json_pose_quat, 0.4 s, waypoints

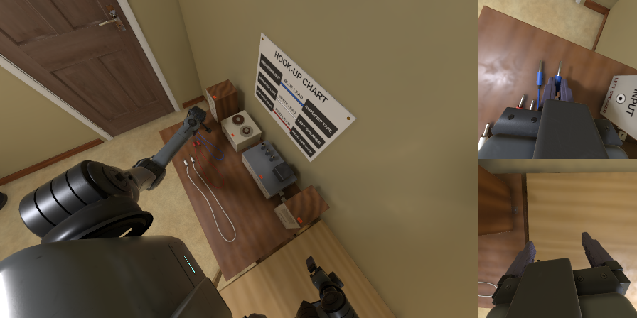R 338 -268 141, 34 0 -94, 1 -100 0, 94. L 390 671 55, 0 48 -88, 100 0 0, 12. Base. Head 49 66. Camera 199 45 866, 27 31 -91, 75 -66 0
{"right": {"position": [0.338, -0.268, 0.141], "rotation": [0.001, -0.985, -0.004, -0.174], "gripper": 0.094}, "left": {"position": [0.390, 0.671, 0.055], "rotation": [0.176, -0.685, -0.685, -0.175], "gripper": 0.012}, "base": [0.000, 0.000, 0.000], "head": [0.852, 1.149]}

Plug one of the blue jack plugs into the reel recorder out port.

{"right": {"position": [0.337, -0.268, 0.141]}, "left": {"position": [0.394, 0.643, 0.077], "rotation": [0.148, -0.776, -0.580, -0.199], "gripper": 0.000}, "head": [0.850, 1.149]}
